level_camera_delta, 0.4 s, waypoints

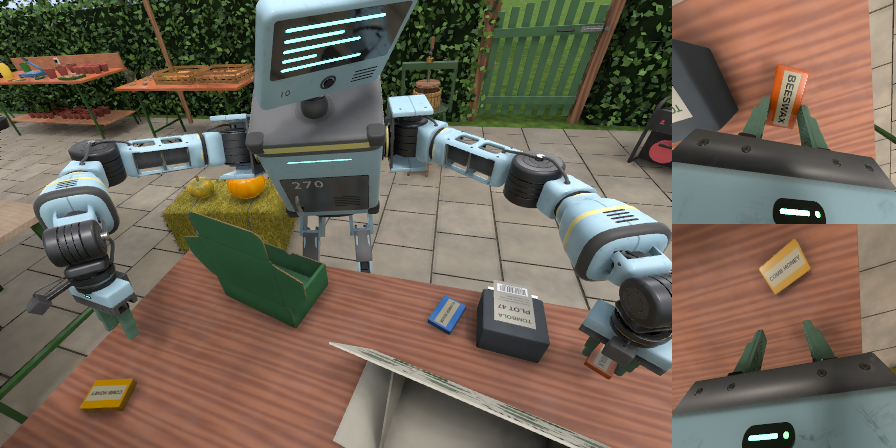R -489 522 369, -6 99 -15, -93 0 35, 52. L 444 585 294, 12 99 12, 65 1 -76, 39. Base. Camera 657, -5 62 79, 100 9 0

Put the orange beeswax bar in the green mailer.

R472533455500552500536 L396467500503550502498 B500500500
